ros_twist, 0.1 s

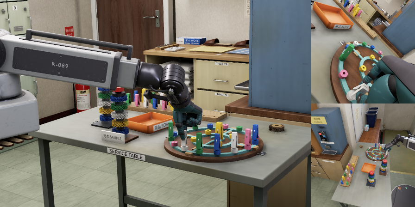R 525 -260 69, 1 1 -100, 90 44 2, 0, tips 14 38 120, 16 62 122, 7 33 70, -8 29 65, -17 31 57. Base. Camera -477 -1365 542, 61 75 -24, 77 -63 -3

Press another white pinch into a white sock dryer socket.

twist: {linear: {x: -0.001, y: 0.000, z: 0.008}, angular: {x: 0.00, y: 0.00, z: 0.00}}
gripper: {position: 0.000}
thumb: {thumb_x: 0.000, thumb_y: 0.000, thumb_z: 0.000}
index: {index_x: 0.000, index_y: 0.000, index_z: 0.000}
middle: {middle_x: 0.000, middle_y: 0.000, middle_z: 0.000}
ring: {ring_x: 0.000, ring_y: 0.000, ring_z: 0.000}
little: {little_x: 0.000, little_y: 0.000, little_z: 0.000}
cmd_vel: {linear: {x: 0.000, y: 0.000}, angular: {z: 0.00}}
